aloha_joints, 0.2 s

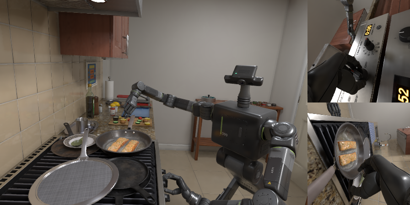R joints 84 84 -57 85 114 -71 -84, 494 -494 1064, 55 -16 -82, 29 96 0, 29, tips 15 16 124, 15 77 126, 6 44 75, -10 40 66, -22 39 60. L joints 56 19 -109 81 -108 -60 108, 456 -107 801, 85 -53 0, 39 62 -68, 30, tips 16 -26 124, 22 -72 126, 3 -70 126, -13 -63 122, -27 -65 109. Torso joints 242. Base. Camera 994 549 1417, -55 -81 -22, -83 55 6
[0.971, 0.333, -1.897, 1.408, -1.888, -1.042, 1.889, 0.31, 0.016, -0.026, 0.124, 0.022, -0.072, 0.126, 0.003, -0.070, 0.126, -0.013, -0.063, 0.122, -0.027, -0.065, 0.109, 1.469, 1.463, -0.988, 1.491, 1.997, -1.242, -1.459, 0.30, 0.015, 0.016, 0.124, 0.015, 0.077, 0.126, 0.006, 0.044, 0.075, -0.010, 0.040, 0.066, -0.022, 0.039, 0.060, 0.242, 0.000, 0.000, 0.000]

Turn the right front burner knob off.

[1.016, 0.366, -1.909, 1.471, -1.879, -0.915, 1.741, 0.15, 0.019, -0.067, 0.104, 0.020, -0.043, 0.117, 0.004, -0.055, 0.120, -0.013, -0.063, 0.122, -0.027, -0.065, 0.109, 1.468, 1.463, -0.988, 1.490, 1.997, -1.242, -1.460, 0.31, 0.015, 0.016, 0.124, 0.015, 0.077, 0.126, 0.006, 0.044, 0.075, -0.010, 0.040, 0.067, -0.021, 0.039, 0.060, 0.241, 0.000, 0.000, 0.000]
